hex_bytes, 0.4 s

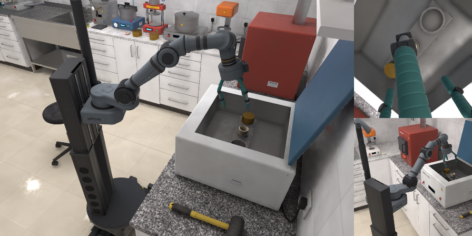R 295 630 954, 33 94 -8, -53 12 -84, 115. Base. Camera 978, 1 61 79, 100 -2 0

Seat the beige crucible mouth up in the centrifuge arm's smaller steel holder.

7FF80674B800800800199800800800
